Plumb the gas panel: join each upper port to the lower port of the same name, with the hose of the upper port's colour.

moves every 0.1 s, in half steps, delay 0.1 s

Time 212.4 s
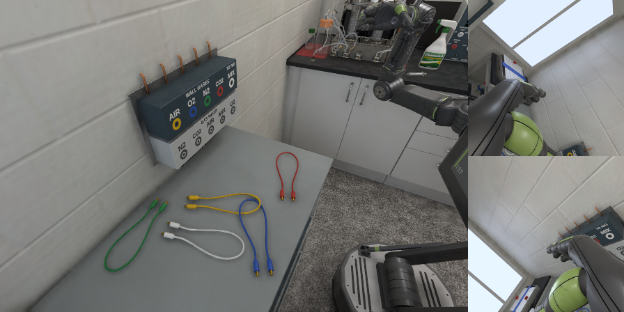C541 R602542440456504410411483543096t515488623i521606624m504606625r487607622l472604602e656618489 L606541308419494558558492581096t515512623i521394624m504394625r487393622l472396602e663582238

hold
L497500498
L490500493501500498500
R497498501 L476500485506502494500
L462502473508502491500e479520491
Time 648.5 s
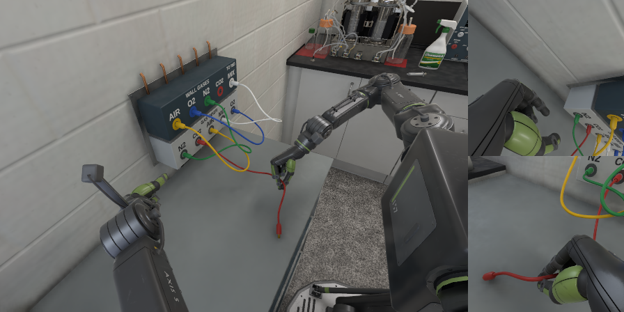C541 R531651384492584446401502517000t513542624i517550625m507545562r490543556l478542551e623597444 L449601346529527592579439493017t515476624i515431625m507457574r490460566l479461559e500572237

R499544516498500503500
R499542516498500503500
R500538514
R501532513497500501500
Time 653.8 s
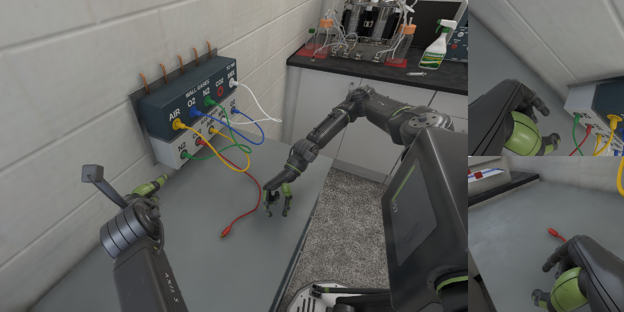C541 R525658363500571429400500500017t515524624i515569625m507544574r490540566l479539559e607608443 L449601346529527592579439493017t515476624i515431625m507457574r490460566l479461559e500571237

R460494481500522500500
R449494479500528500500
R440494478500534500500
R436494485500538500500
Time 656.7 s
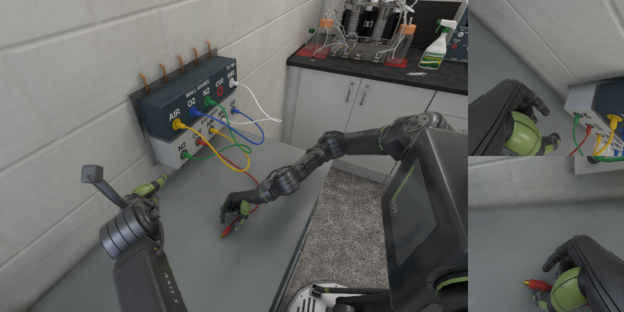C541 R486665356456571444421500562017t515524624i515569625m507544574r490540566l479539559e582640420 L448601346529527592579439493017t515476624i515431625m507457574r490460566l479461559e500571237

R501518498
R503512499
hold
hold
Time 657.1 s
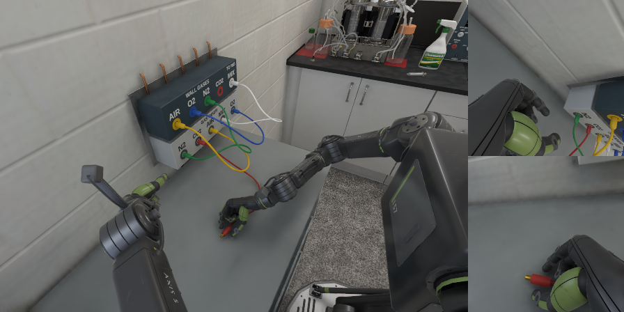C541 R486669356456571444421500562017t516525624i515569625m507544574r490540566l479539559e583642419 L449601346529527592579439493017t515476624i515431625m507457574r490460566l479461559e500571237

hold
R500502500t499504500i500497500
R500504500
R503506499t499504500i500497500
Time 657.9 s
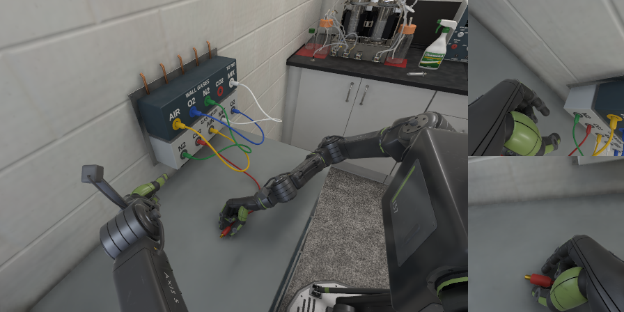C541 R485669356456570445421499562011t517529625i516566625m507544574r490540566l479539559e583642418 L449601346529527592579439493017t515476624i515431625m507457574r490460566l479461559e500571237

Rt498505500i500495500
Rt498505500i500495500
Rt498506500i500494500
Rt498502499i500493499
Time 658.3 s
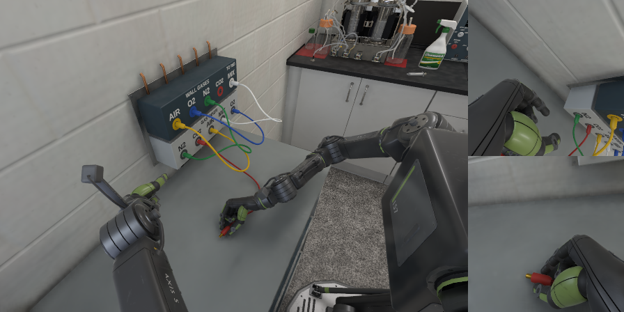C541 R485669356455570445421499562005t517534625i516563626m507544574r490540566l479539559e583642418 L449601346529527592579439493017t515476624i515431625m507457574r490460566l479461559e500571237

Rt499508497i501491497
Rt500520493i503480493m500500498r500500498l500500498
Rt502530487i505471487m500500497r500500497
Rt502531486i506471486m500500497r500500497l501500497
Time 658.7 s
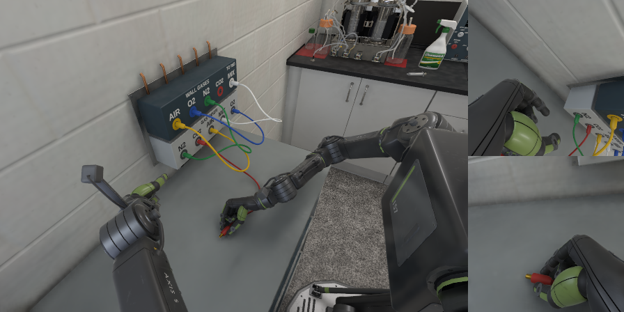C541 R485669356455570445421499562002t517536625i516561626m507544573r490540565l478539558e583642418 L449601346529527592579439493017t515476624i515431625m507457574r490460566l479461559e500571237

Rt501527488i504473488m500500497r500500497
Rt501524490i504475490m500500497r500500497l501501498
R506502499t501523491i504477491m500500497r500500497l500501498e496496502
R504496498t500522491m500500497r500500497l500500498e495494504
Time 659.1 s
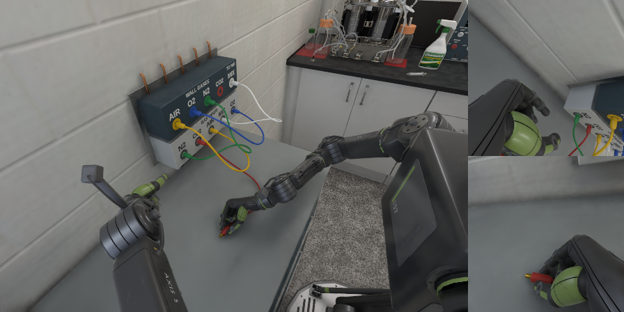C541 R485669356456570445421499562001t518537624i518561626m507544569r490540562l479540556e583642418 L449601346529527592579439493017t515476624i515431625m507457574r490460566l479461559e500571237

R501492498t500521492i500478491m500500497l500500498e496494502
R502488501t500517494i495482493m500500497r500501497l500501498e496494502
R502478501t500511497i494488496m500500497l500501498e495494504
R503470499t501509497i497489496l500501498e492490505
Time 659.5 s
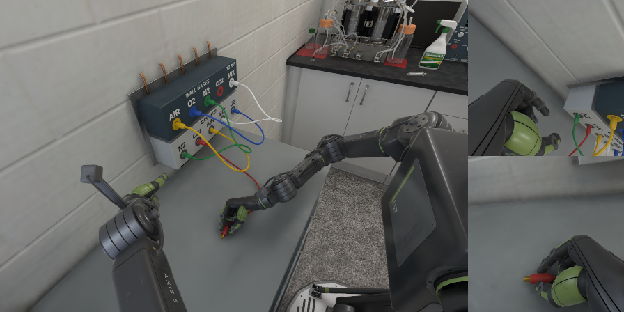C541 R485668356456571445421500562001t515536624i518561626m507544565r490541558l478541553e582641419 L448601346529527592579439493017t515476624i515431625m507457574r490460566l479461559e500571237

R503466499t501510497m500501498r500501499e490488505
R503470499e491488506
R502482501r500501499
hold
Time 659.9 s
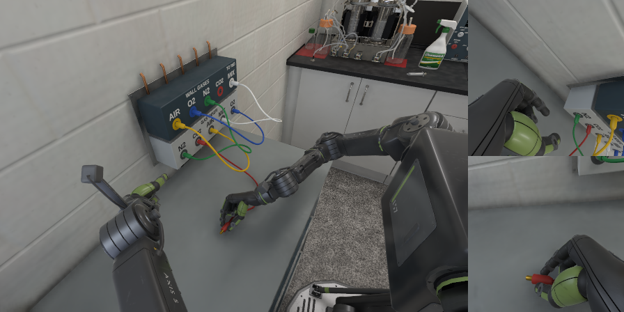C541 R485661356456571445421500562003t514535625i515561626m507545563r490542557l478542551e580638420 L449601346529527592579439493017t515476624i515431625m507457574r490460566l479461559e500571237

R503496499
hold
R503496499
R507490500499498502500t502512496r499501500
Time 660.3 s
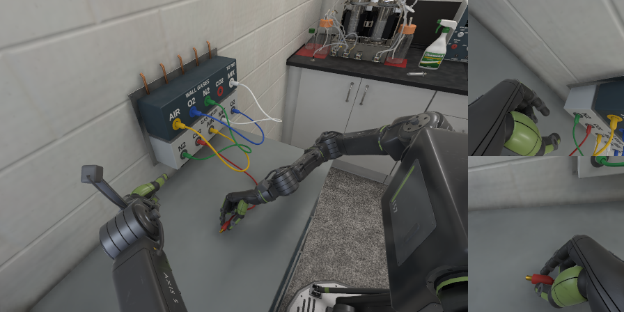C541 R485661356456571445421500562003t514535625i515561626m507545563r490542556l478542551e580638420 L449601346529527592579439493017t515476624i515431625m507457574r490460566l479461559e500571237

R516478501497496501500
R529460502494492501500
R539444506492488502500
R548432514490486501500
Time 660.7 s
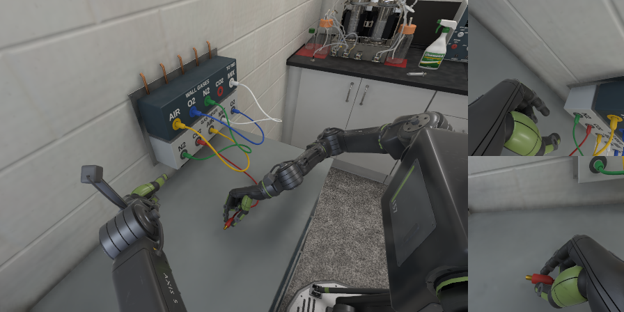C541 R491653356459568440418501557003t515535625i515561626m507545563r489543556l478542551e584635425 L449601346529527592579439493017t515476624i515431625m507457574r490460566l479461559e500571237

R554426523488486500500t501513496i502487496e539442554
R557428534487486499500
R556428546488486497500t502515495i503484495
R556432553488486497500t502517495i503482494
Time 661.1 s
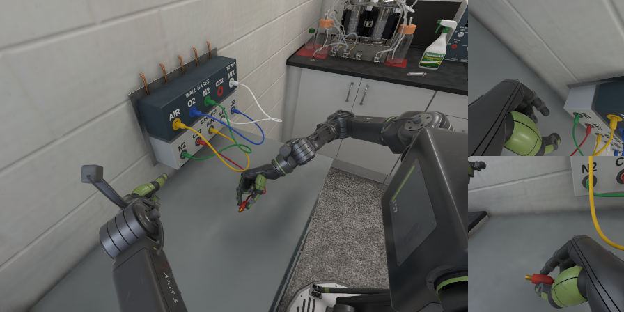C541 R501640362465563431414506550003t514536624i515561626m507545563r489543556l478542551e591625434 L449601346529527592579439493017t515476624i515431625m507457574r490460566l479461559e500571237

R556432557488488497500t502519494i503480493
R555434562488492497500t502521492i503479491
R553436562486496496500t503523491i504477491
R548438566487504494500
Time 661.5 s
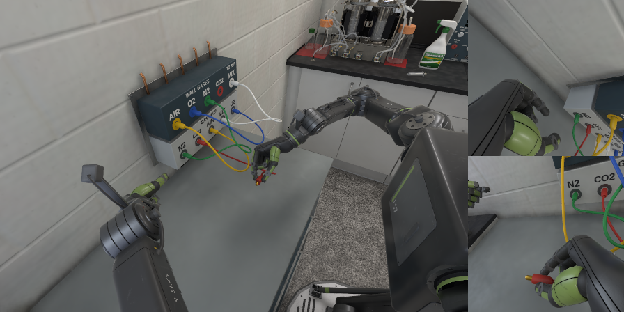C541 R513625374471558423411512543002t514536625i515560626m507545562r489543556l478542551e609608443 L449601346529527592579439493017t515476624i515431625m507457574r490460566l479461559e500571237

R544440571485510493500
R544442571485514493500t503520493i504480492
R542444572485518493500t503522492i504478491
R534448569487522494500t502515495i502484494r500501499
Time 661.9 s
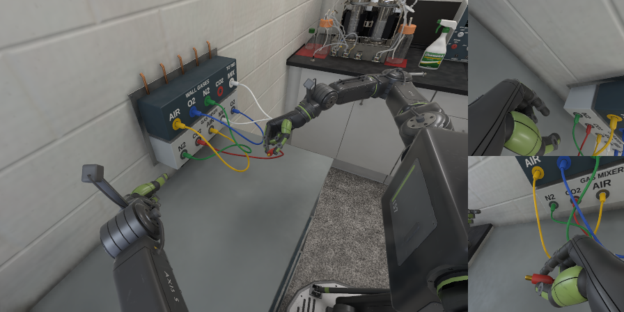C541 R523611392465550421417522550002t514536625i517560626m507545562r489543556l478542551e633589442 L449601346529527592579439493017t515476624i515431625m507457574r490460566l479461559e499571237

R525452564487524494500t502511497i501488496
R516458560487528494500
R506464556489530495500
R500466555491534496500t502512496
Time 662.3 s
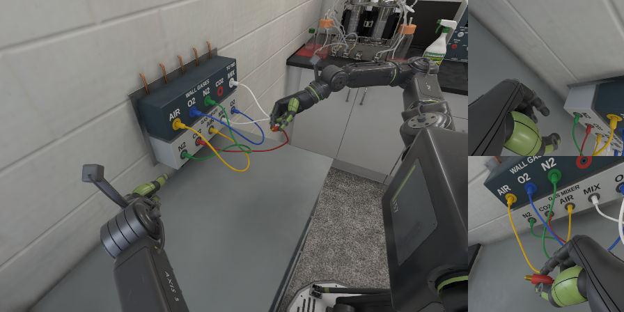C541 R526602406451545425429530564003t514535625i516561626m507545562r490543556l478542551e642581438 L449601346529527592579439493017t515476624i515431625m507457574r490460566l479461559e499571237

R498466551491536496500e505500496
R496468550491536496500
R494472551492536495500
R487478549492536495500
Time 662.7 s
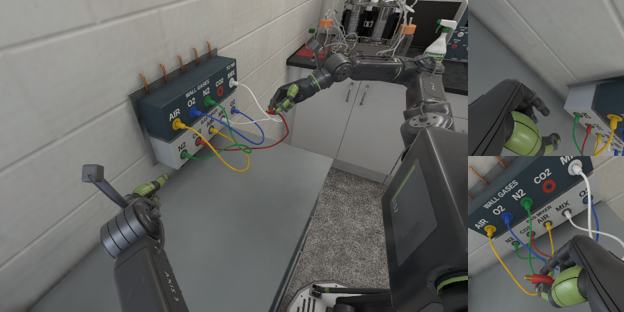C541 R525596417436542436447536576002t514536625i516561626m507545562r490543556l478542551e644581438 L449601346529527592579439493017t515476624i515431625m507457574r490460566l479461559e499571237

R480484546491534496500
R472488544492536497500
R468492542493536496500
R466494542492536495500t503513496i501487496
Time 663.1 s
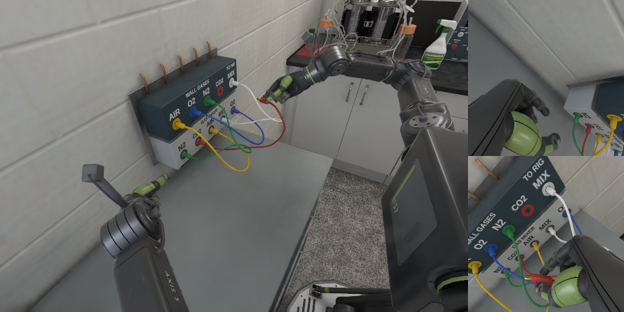C541 R519593428422540452470543585002t514536625i516561626m507545562r490543556l478542551e638585440 L449601346529527592579439493017t515476624i515431625m507457574r490460566l479461559e499571237

R467496540492536495500t503512496i501488496
R465498539493536493500
R463502538494536491500t502514495i502486495
R459508538496534488500t501512496
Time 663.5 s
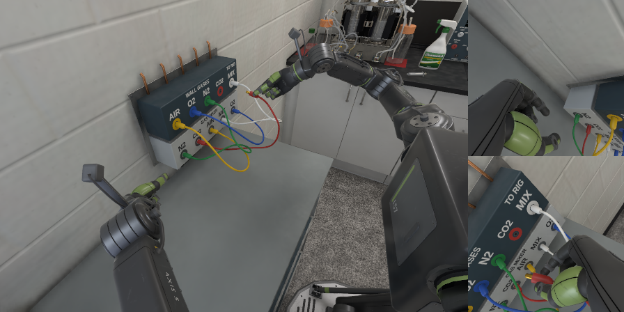C541 R510593439414543474498550587002t516536625i515561626m507545562r490543556l478542551e617595445 L449601346529527592579439493017t515476624i515431625m507457574r490460566l479461559e500571237

R455514537495532485500t501515496i503484495
R453520536496532481500t501517495i503483494
R452522533495530478500t501519493i503481493
R454518530492530478500t502521492i504478491
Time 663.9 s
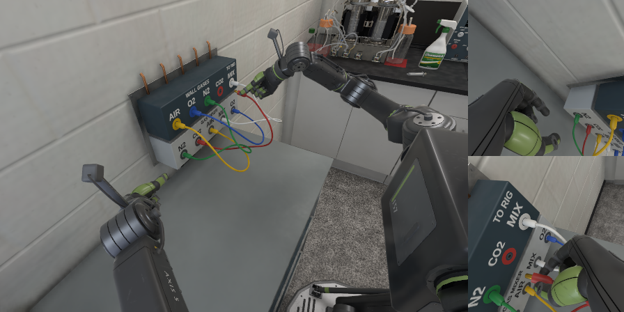C541 R499598449416554492525551582002t515536625i515561626m507545562r490543556l478542551e596599443 L449601346529527592579439493017t515476624i515431625m507457574r490460566l479461559e500571237

R458512528490528479500t502523491i504476490
R467502522490522482500t502522491
R475498517491518485500t503516494i496483493
R486496510493514488500t503508497i494496498
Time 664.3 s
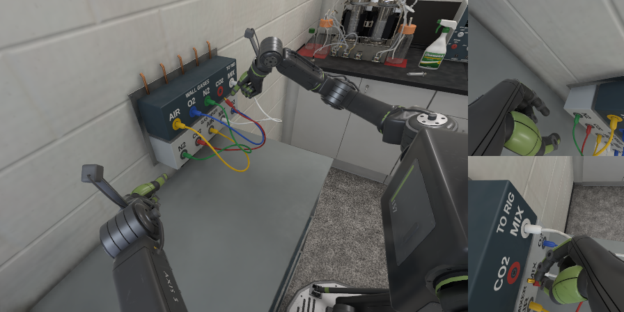C541 R492600454423564501544552573000t513550620i524545621m507545562r490543556l478542551e583598440 L449601346529527592579439493017t515476624i515431625m507457574r490460566l479461559e500571237

R492496505494510494500t504506498i496496498
R497496501497504498500t505492505i497507504m499499512r500497510l501497509
Rt506493505
Ri499505503
